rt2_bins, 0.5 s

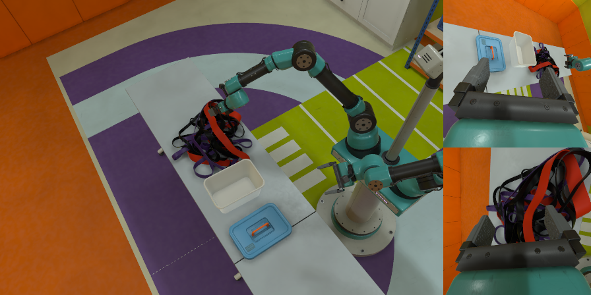R 562 -717 260, 38 -59 -71, -92 -19 -33, 94. L 502 2 459, 74 -51 -45, -35 -85 39, 94. Camera 1119 397 1805, -24 -49 -84, -82 57 -10

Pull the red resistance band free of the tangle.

0 148 146 86 151 148 93 0 128 128 128 128 128 128 0
